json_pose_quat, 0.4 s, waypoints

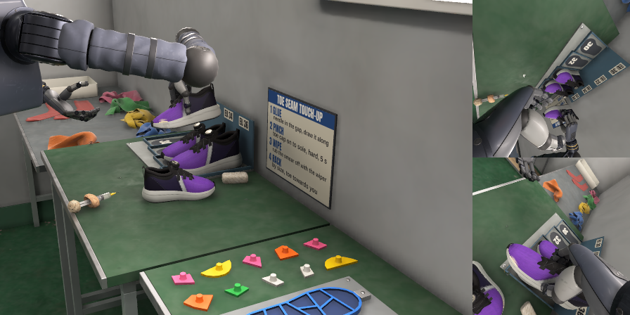R 544 -197 1077, -1 -28 -96, 37 89 -26, 30, tips 15 22 124, 21 69 125, 4 66 125, -13 65 121, -28 82 109. L 446 110 1094, 55 -77 33, -12 32 94, 72, tips 15 -3 124, 21 -90 125, 4 -91 125, -13 -90 122, -27 -89 109. Base. Camera -666 -1238 1504, 77 54 -34, 57 -82 0
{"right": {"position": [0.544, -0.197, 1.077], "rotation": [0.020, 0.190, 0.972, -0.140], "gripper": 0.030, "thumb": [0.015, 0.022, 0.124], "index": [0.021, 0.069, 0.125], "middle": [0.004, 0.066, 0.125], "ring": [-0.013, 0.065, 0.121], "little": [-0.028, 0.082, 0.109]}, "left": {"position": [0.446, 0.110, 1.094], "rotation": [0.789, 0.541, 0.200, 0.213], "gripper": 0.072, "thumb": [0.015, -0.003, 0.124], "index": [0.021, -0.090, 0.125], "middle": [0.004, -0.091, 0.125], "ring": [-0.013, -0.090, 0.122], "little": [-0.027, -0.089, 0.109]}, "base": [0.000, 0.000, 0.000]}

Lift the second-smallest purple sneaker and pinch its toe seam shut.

{"right": {"position": [0.552, -0.107, 1.112], "rotation": [0.021, -0.024, 0.986, -0.162], "gripper": 0.016, "thumb": [0.016, 0.049, 0.115], "index": [0.020, 0.054, 0.121], "middle": [0.005, 0.055, 0.122], "ring": [-0.012, 0.063, 0.120]}, "left": {"position": [0.444, 0.020, 1.088], "rotation": [0.793, 0.546, 0.187, 0.193], "index": [0.021, -0.091, 0.125], "middle": [0.004, -0.090, 0.125], "ring": [-0.013, -0.091, 0.122], "little": [-0.027, -0.092, 0.108]}}
